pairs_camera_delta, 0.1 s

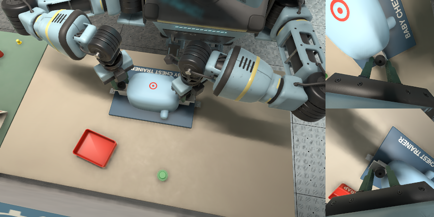R -150 -91 762, 1 39 92, 81 -54 22, 35. L 86 -46 740, 2 38 92, 81 -55 21, 34. Base. Camera 741, -2 -38 -92

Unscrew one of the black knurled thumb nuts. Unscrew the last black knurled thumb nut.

R: position x=-1 y=+1 z=+0 rotation rx=-0.2 ry=-3.3 rz=-8.1 grip=-16 | L: position x=+0 y=+0 z=+0 rotation rx=-0.2 ry=-3.3 rz=-8.1 grip=-16 | base forward=+0 left=+0 turn_left=+0.0
